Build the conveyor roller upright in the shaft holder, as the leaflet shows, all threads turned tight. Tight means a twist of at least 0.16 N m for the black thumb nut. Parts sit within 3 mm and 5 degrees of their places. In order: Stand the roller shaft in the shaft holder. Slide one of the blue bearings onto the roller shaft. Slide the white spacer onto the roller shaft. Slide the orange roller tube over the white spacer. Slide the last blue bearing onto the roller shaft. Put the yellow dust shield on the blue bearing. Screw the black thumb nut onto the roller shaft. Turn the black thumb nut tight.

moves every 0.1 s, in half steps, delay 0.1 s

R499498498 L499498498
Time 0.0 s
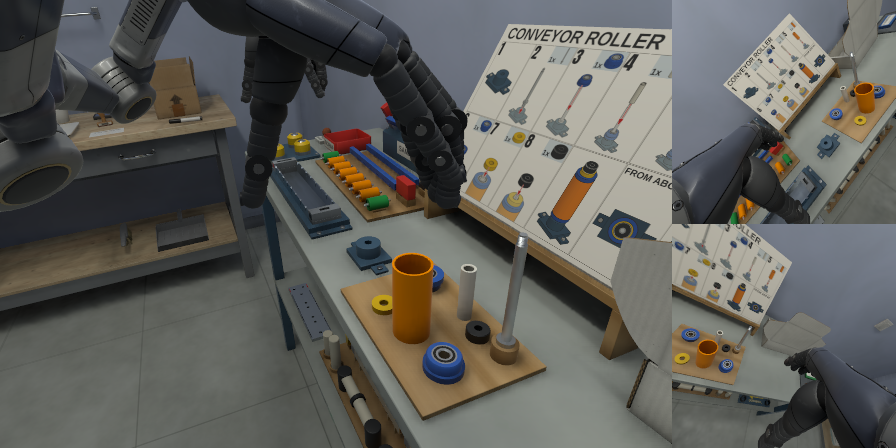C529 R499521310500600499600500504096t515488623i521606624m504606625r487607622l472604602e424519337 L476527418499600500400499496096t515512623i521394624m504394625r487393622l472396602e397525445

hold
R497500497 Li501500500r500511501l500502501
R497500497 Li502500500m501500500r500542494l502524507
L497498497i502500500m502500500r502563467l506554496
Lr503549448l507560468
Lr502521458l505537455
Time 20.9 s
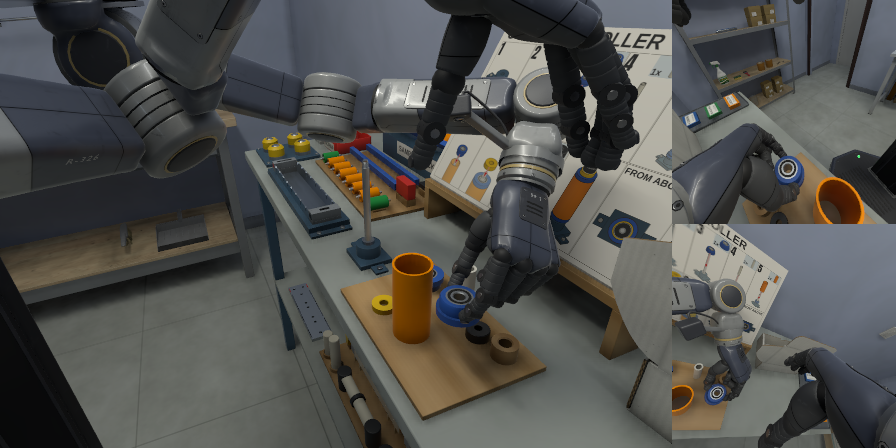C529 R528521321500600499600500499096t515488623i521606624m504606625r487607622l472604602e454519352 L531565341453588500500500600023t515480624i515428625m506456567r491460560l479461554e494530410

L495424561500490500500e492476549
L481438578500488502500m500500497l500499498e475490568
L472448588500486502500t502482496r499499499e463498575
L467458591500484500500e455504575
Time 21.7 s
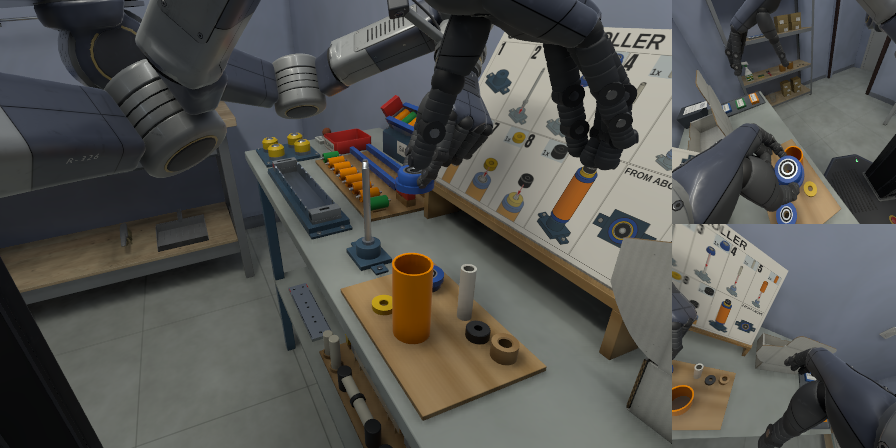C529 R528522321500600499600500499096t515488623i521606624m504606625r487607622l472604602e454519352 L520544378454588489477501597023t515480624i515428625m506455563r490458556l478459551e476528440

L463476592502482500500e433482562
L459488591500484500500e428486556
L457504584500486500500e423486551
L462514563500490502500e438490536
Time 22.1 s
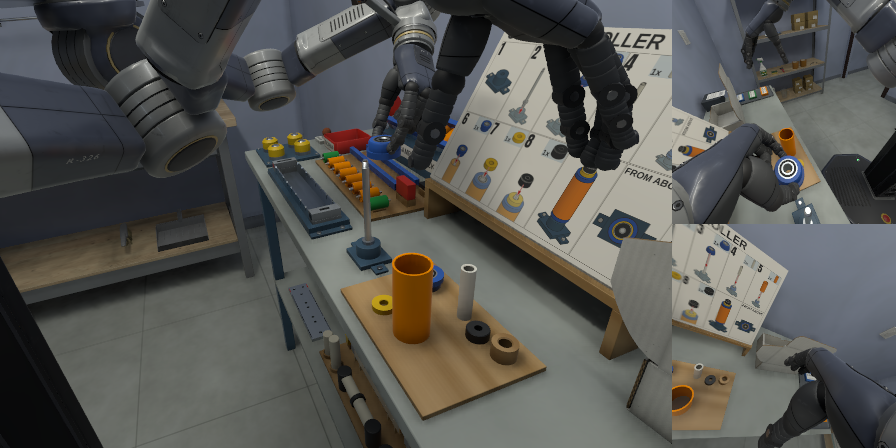C529 R528521321500600499600500499096t515488623i521606624m504606625r487607622l472604602e454519352 L512542399456588483465500594023t515480624i515428625m506455563r490457556l478458551e459526453

L471516540501494502500
L485510517
L496504501
hold
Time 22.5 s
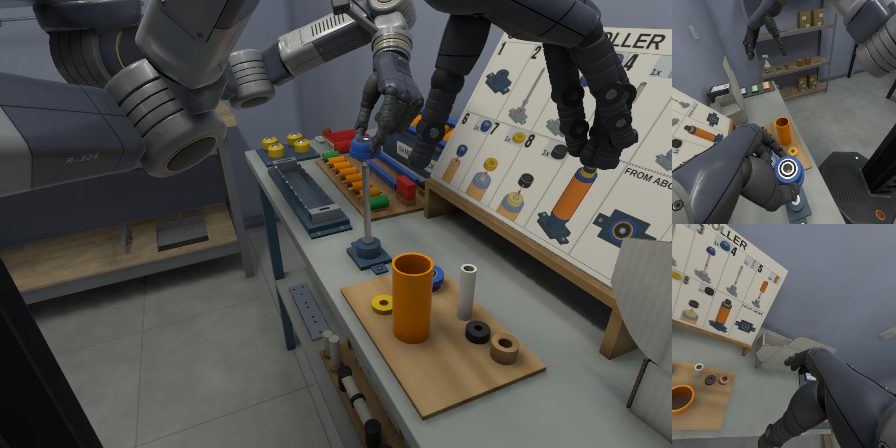C529 R528522321500600499600500499096t515488623i521606624m504606625r487607622l472604602e454519352 L508544404456588482462500593023t515480624i515428625m506455563r490457556l478458551e454526456

hold
L494508499t501480495i503519495
L492516500t501478494i503521494
L494520500
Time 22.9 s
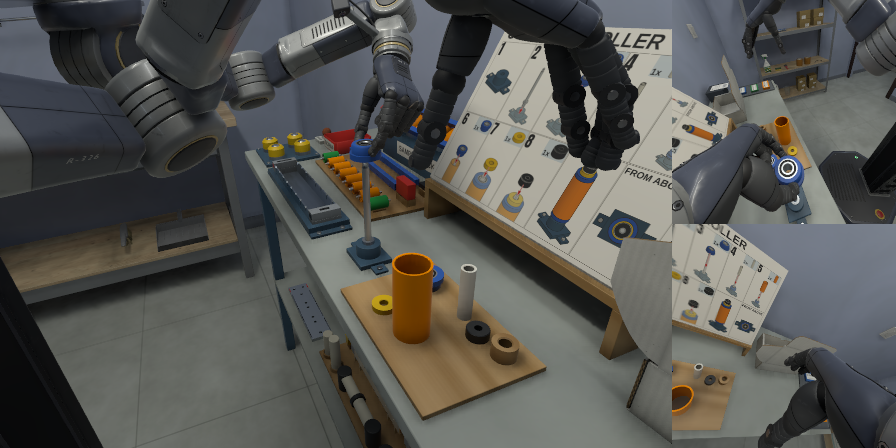C529 R528521321500600499600500499096t515488623i521606624m504606625r487607622l472604602e454519352 L507546404456588482462500593023t515479624i515428625m506455563r490457556l478458551e453528456

L498522500i503522494
L499520498t502479495
L499516498
L499514498500500498500
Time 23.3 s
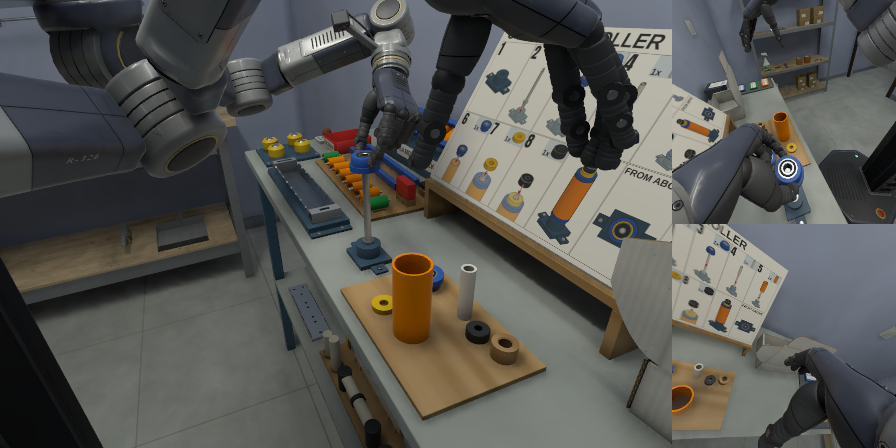C529 R528521321500600499600500499096t515488623i521606624m504606625r487607622l472604602e454519352 L507551405456588482462500593022t515479624i516428625m506455563r490457556l478458551e452530455

L497516497
L497518497
L498522500
L498526500
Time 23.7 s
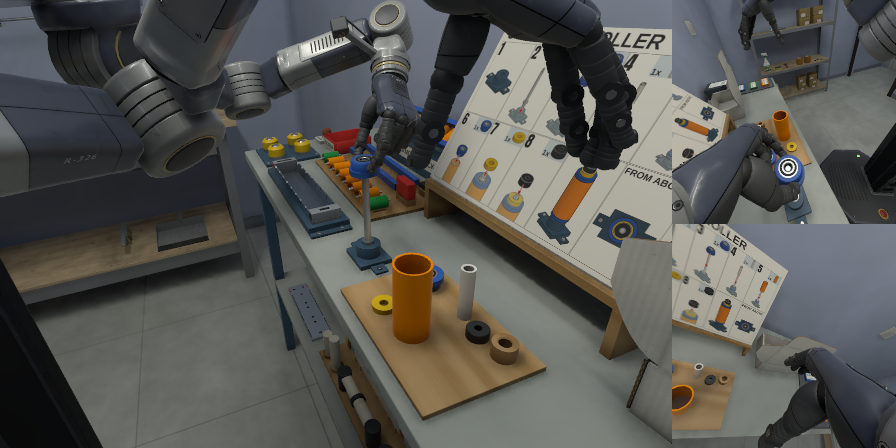C529 R528521321500600499600500499096t515488623i521606624m504606625r487607622l472604602e454519352 L507553404457588482462500593022t517479624i516429625m506455563r490457556l478458551e452532455

L499530498
L496540499e490514498
L496552499e489520495
L496560499e487526493
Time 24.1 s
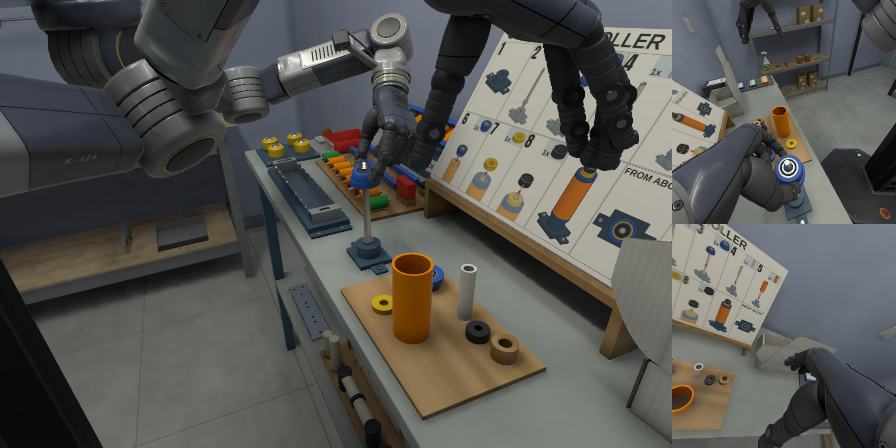C529 R528521321500600499600500499096t515488623i521606624m504606625r487607622l472604602e454519352 L508559404457588482462500593023t517479624i516429625m506455563r490457556l478458551e450534454

L497566497e490528491
L496566499e490528489
L496566499e491528487
L497568497e491526487
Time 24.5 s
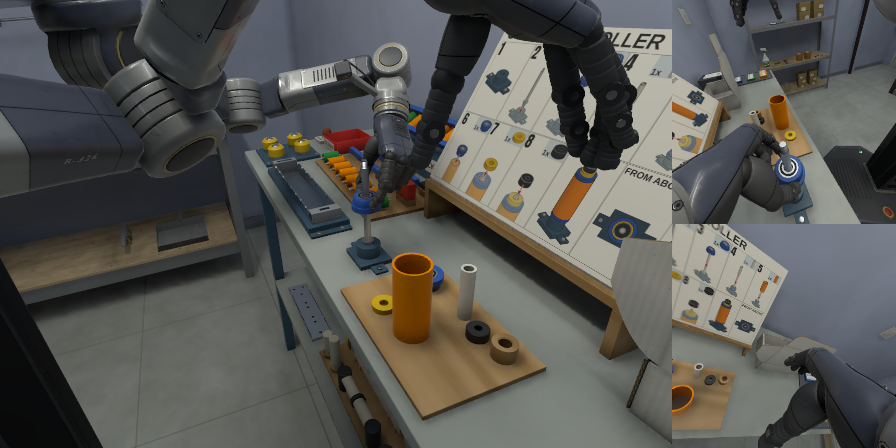C529 R528521321500600499600500499096t515488623i521606624m504606625r487607622l472604602e454519352 L508571404456588482462500593023t517480624i516429625m506455563r490457556l478458551e449539452

L497566497t498478495e493526488
L497556497e494522490
L497548497e496516493
L496544499
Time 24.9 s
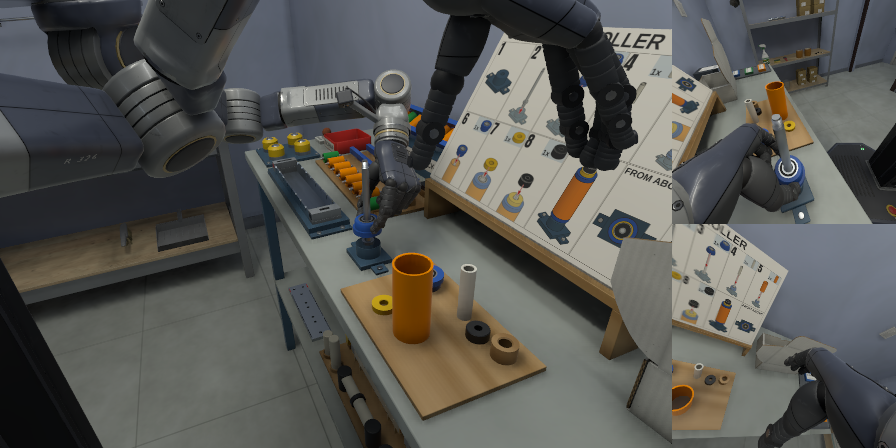C529 R528521321500600499600500499096t515488623i521606624m504606625r487607622l472604602e454519352 L508581404456588482462500593023t517480624i516429625m506455563r490457556l478458551e448543450

L496542499
L497540497
L496540499t500478495
L494542499
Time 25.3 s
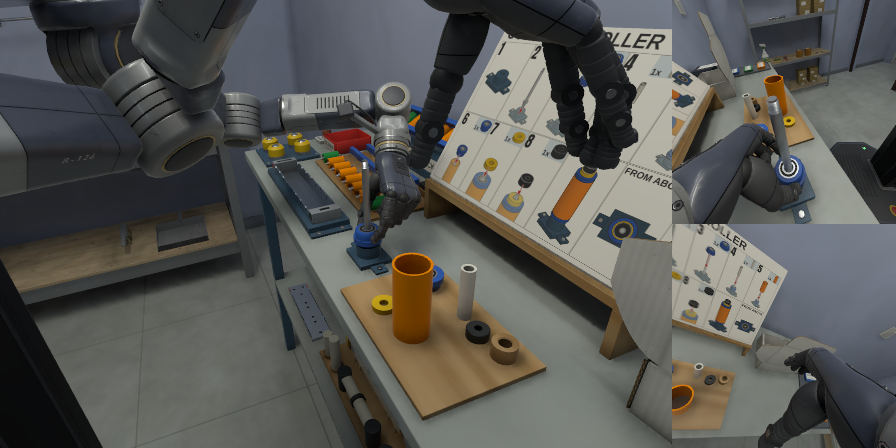C529 R527521321500600499600500499096t515488623i521606624m504606625r487607622l472604602e454519352 L508584404457588481462501593023t518481624i517430624m506455563r490457556l478458551e448544449

hold
hold
hold
L492528500
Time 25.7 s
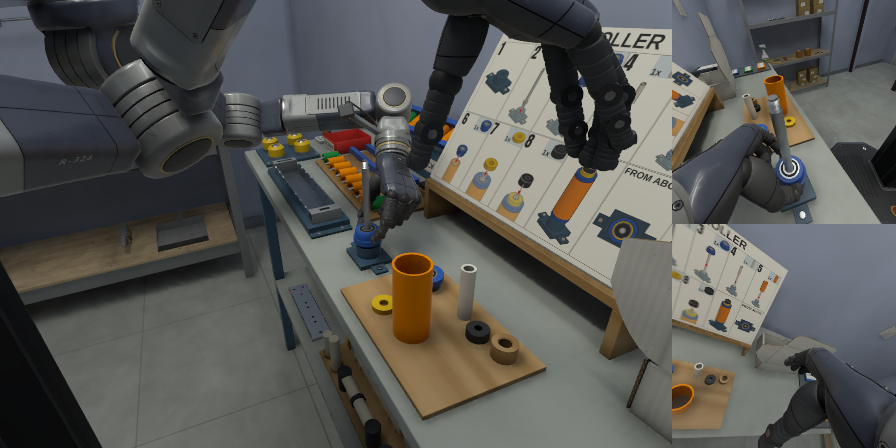C529 R528521321500600499600500499096t515488623i521606624m504606625r487607622l472604602e454519352 L508584404457588481462502593024t519482624i517431624m506455563r490457556l478458551e448545449

L492518500
L492508500
L494498500t499482497i501514497
L494498499t500494499i500505499
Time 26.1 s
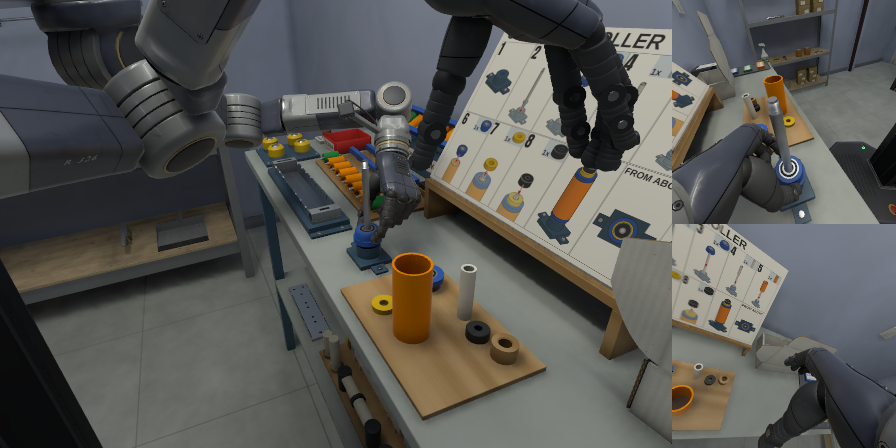C529 R528522321500600499600500499096t515488623i521606624m504606625r487607622l472604602e454519352 L508584404456588482462500593023t517481624i516430625m506455563r490457556l478458551e448545449

Lt502502500i501501500
Lt502503500i501499500
Lt502504500i501498500
Lt501504500i500497500
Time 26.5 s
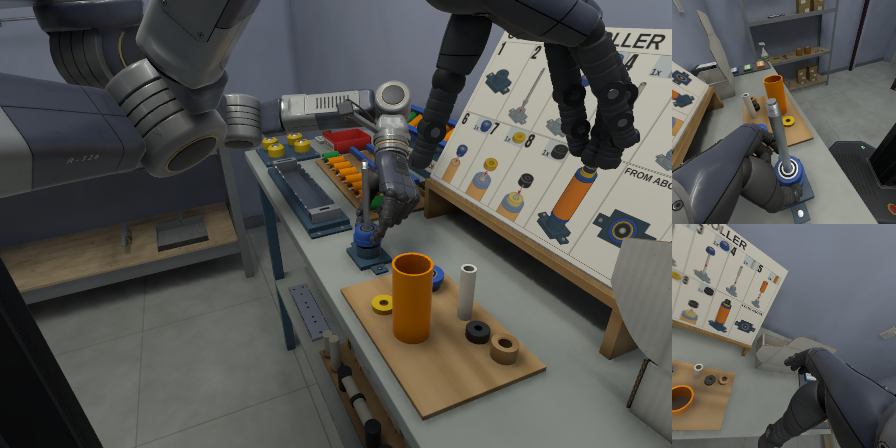C529 R528521321500600499600500499096t515488623i521606624m504606625r487607622l472604602e454519352 L507584404456588482462500593028t519484624i517427625m506455563r490457556l478458551e447545449

L498498500t499505500i499492500m500501505r500502503l501502503
Lt497503500i498492500m500502507r500501503l500501503
Lt497502500m500501507r500502506l500501504
Lm500500506r500501503
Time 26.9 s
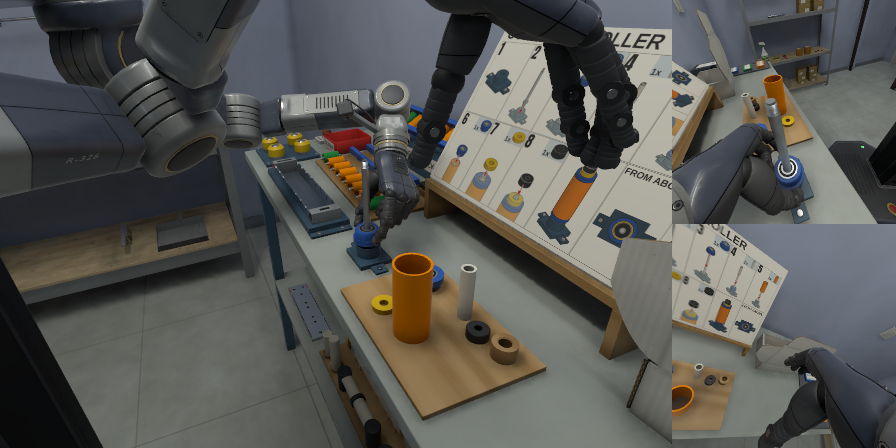C529 R528521321500600499600500499096t515488623i521606624m504606625r487607622l472604602e454519352 L507584404456588482462500593035t516488624i516419625m506457570r490458560l478459554e447545449

Li500499500
Lt499500500r500500502l501502503
Lm500500501
Lm500500501r500500502l501501503
L499496498r500500502
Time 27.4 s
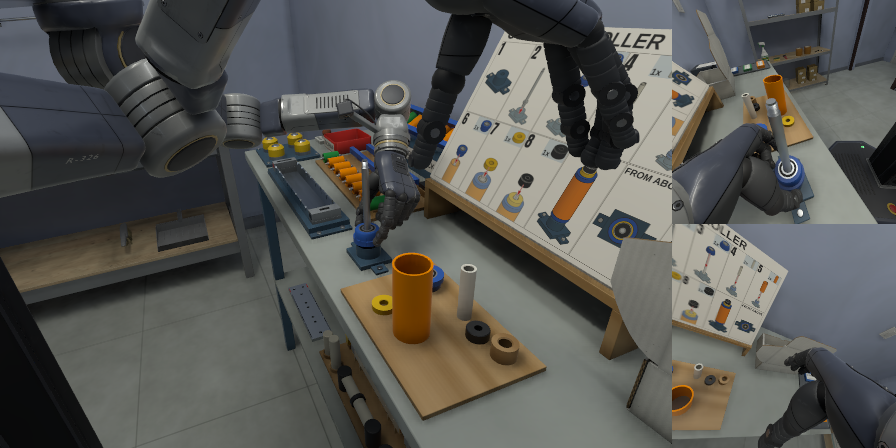C529 R528521321500600499600500499096t515488623i521606624m504606625r487607622l472604602e454519352 L507584404456588482462500593036t515489624i515418625m506457574r490459563l478461558e447545449

L508482500r500500502
L518466502500498500500t500496500i500504500r500501502
L534450494t500488500i500511500e540466504
L550438481500500500500t500495500i500505500e558458498
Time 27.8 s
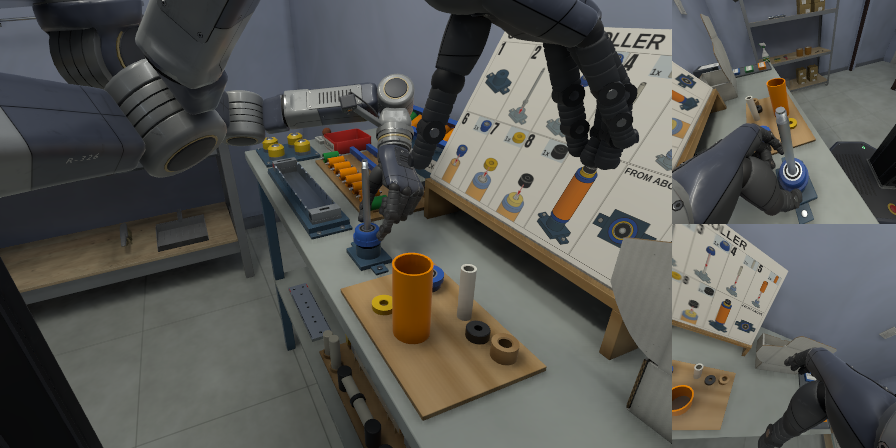C529 R528521321500600499600500499096t515488623i521606624m504606625r487607622l472604602e454519352 L511579405456588482461500592033t515487624i515421625m506457574r490460566l479461559e452540450

L556448456t500499500e567466486
L556464433t500497500i500504500e566478475
L549478419500498500500i500504500e561486470
L542490412499494498500t500495500i500504500e551494467
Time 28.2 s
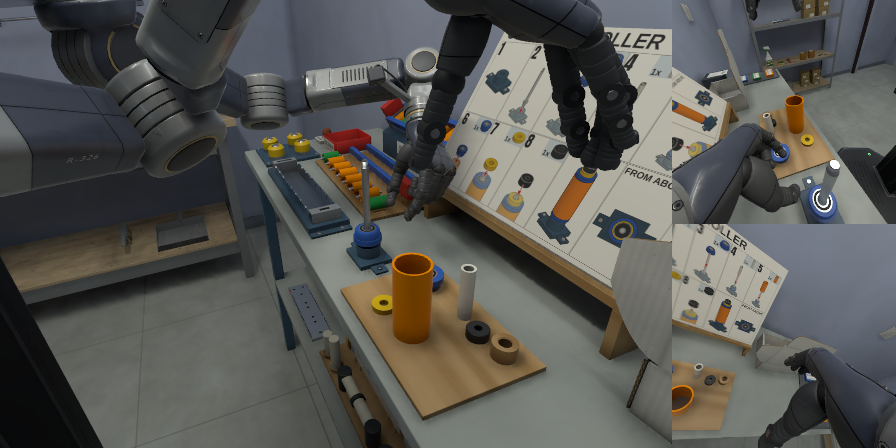C529 R528522321500600499600500499096t515488623i521606624m504606625r487607622l472604602e454519352 L523569394456588482462500592024t515481625i516427625m506457574r490460566l479461559e466535445

L539496411499492498500t500494499i500505499e548498464
L537498410500492500500t501486497i501513497m500500497r500500497l500499498e547498460
L537498410500492500500t500497500i500502500m500499500r500499500l500499500e547496458
L534500414500494498500t499504501i499495501m500500501r500500501l500500501e543494459
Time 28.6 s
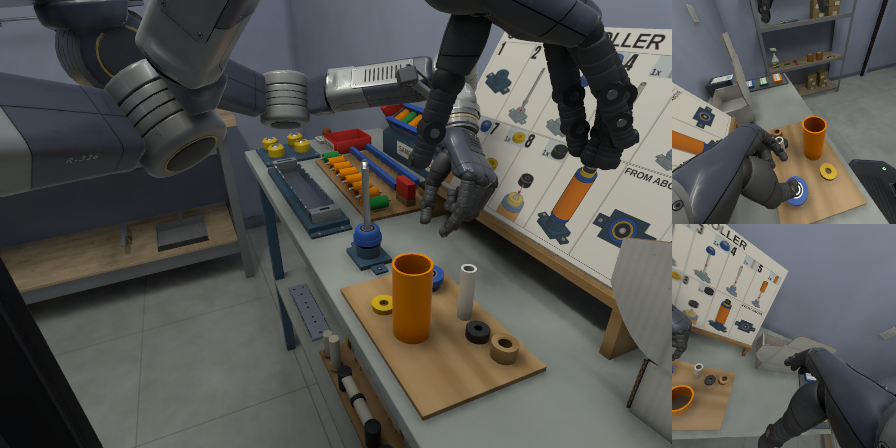C529 R528521321500600499600500499096t515488623i521606624m504606625r487607622l472604602e454519352 L532568374457588480457500590008t516470623i516437623m506457573r490460565l478461558e477534437

L525502432500496498500i499493502
L516500452499496498500
L506500475t500502500
hold
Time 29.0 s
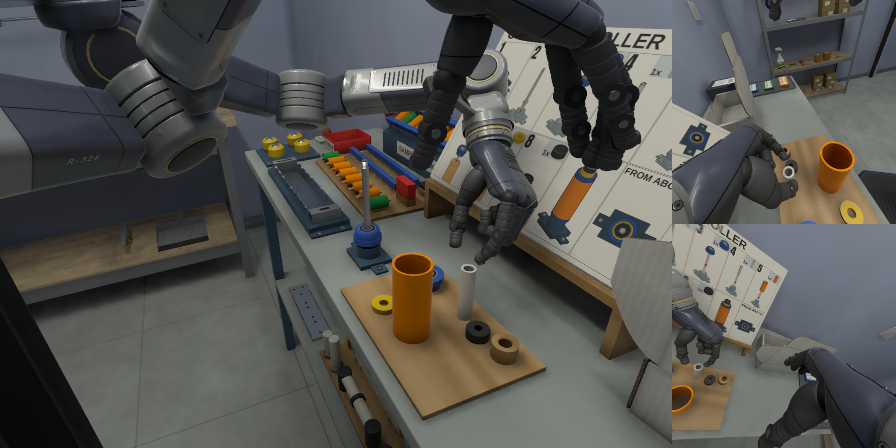C529 R528521321500600499600500499096t515488623i521606624m504606625r487607622l472604602e454519352 L538568361459588478454501589018t515476624i515430626m506457574r490460566l478461560e482533431

hold
hold
L499512498501500502500
L499528498
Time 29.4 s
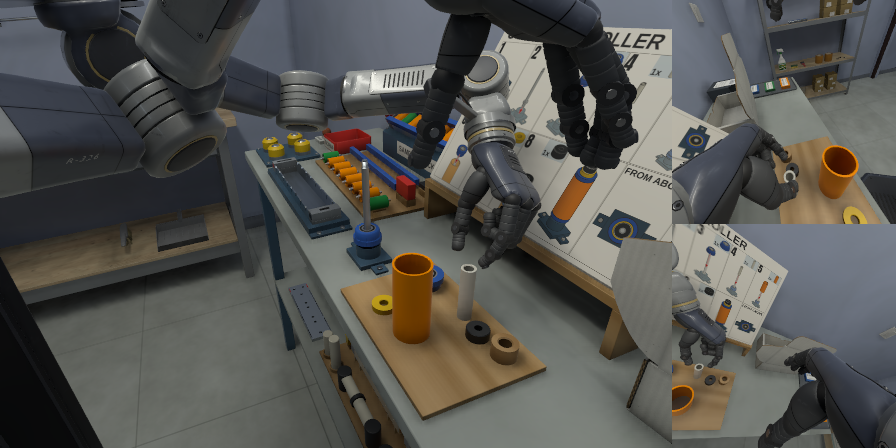C529 R528521321500600499600500499096t515488623i521606624m504606625r487607622l472604602e454519352 L538569361459588478454501589019t515477624i515430626m506457574r490460566l478461560e482534431

L499544498
L498550500t501496500i500505500
L498540500t501495500i500506500
L497526497t500495500i500506500
